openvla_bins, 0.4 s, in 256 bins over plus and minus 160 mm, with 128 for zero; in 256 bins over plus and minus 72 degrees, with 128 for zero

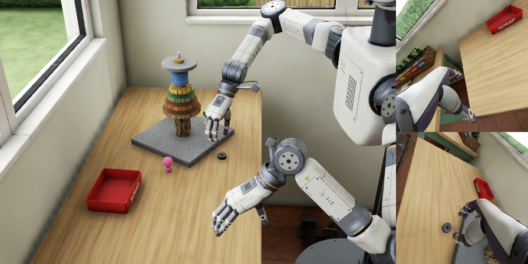R 76 11 1667, 4 87 48, -65 39 -65, 45, tips 15 17 124, 24 76 125, 7 76 125, -10 41 65, -21 40 59. L 105 221 1176, 3 86 51, 99 -8 7, 96, tips 15 12 123, 21 -106 124, 4 -106 125, -13 -107 122, -28 -104 102. Base. Camera 958, -3 -86 -51

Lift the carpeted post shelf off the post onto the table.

116 61 103 120 147 135 118 128 128 128 128 128 128 128 128 128 128 127 129 128 128 129 128 128 128 128 128 128 255 128 128 128 128 128 128 128 128 128 128 128 128 128 128 128 128 128 128
